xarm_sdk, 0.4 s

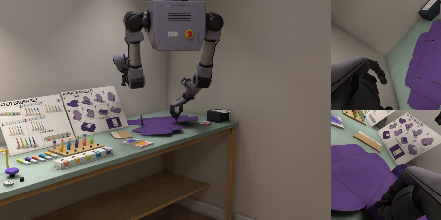R 430 -111 75, 2 7 -100, 17 98 7, 0, tips 15 39 123, 21 51 126, 5 50 125, -11 48 121, -28 47 109. L 549 192 277, 25 11 -96, -68 73 -10, 26, tips 15 -18 108, 23 -75 110, 5 -44 75, -11 -40 66, -27 -38 60. Base. Camera -2363 579 693, 96 -21 -19, -22 -98 0
right.set_servo_cartesian([430.2, -110.7, 74.5, 176.0, 0.2, 170.4])
right.set_gripper_position(0)
right.move_thumb(15.4, 39.3, 123.5)
right.move_index(20.7, 51.1, 125.9)
right.move_middle(5.0, 49.9, 124.7)
right.move_ring(-10.9, 48.2, 120.6)
right.move_little(-28.2, 47.5, 108.7)
left.set_servo_cartesian([549.1, 192.0, 277.1, -174.2, 14.9, -135.6])
left.set_gripper_position(229)
left.move_thumb(15.0, -18.4, 108.5)
left.move_index(23.4, -74.8, 110.0)
left.move_middle(5.0, -43.6, 74.6)
left.move_ring(-11.3, -40.0, 66.4)
left.move_little(-27.0, -37.7, 59.9)
base.move(0.0, 0.0, 0.0)

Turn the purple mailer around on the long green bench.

right.set_servo_cartesian([430.1, -111.0, 74.6, 176.0, 0.2, 170.4])
right.move_thumb(21.9, 79.3, 98.5)
right.move_index(18.7, 23.1, 110.9)
right.move_middle(5.0, 40.3, 119.4)
right.move_ring(-10.9, 43.0, 118.2)
right.move_little(-28.3, 47.3, 108.7)
left.set_servo_cartesian([561.0, 173.6, 187.2, -177.5, 13.7, -140.7])
left.set_gripper_position(231)
left.move_thumb(15.2, -19.1, 108.2)
left.move_index(23.8, -75.1, 109.9)
left.move_middle(5.0, -44.1, 74.4)
left.move_ring(-11.3, -39.5, 66.1)
left.move_little(-27.0, -37.6, 60.2)
base.move(0.0, -0.2, 0.0)
